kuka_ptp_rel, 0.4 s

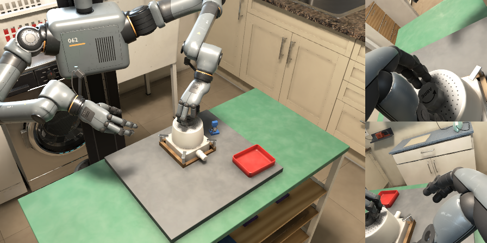R joints 39 49 -28 106 -99 50 -130, 535 22 224, -16 80 -57, 98 20 1, 88, tips 17 -5 124, 28 99 125, 6 99 125, -13 40 67. L joints 105 99 -105 123 117 -41 -20, 524 247 164, 1 0 -100, -61 80 -1, 52, tips 17 -12 123, 27 -81 125, 6 -81 125, -13 -40 67. Torso joints 636. Camera 1435 -117 945, -73 27 -63, 35 94 0

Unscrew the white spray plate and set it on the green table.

R: PTP_REL {A1 0.07, A2 0.12, A3 0.13, A4 0.12, A5 0.10, A6 0.11, A7 0.11}
R: GRIP(87.8)
L: PTP_REL {A1 -10.59, A2 -13.24, A3 13.90, A4 -21.41, A5 21.88, A6 -27.42, A7 -49.65}
L: GRIP(52.7)
SET_torso({t1 -1.4})
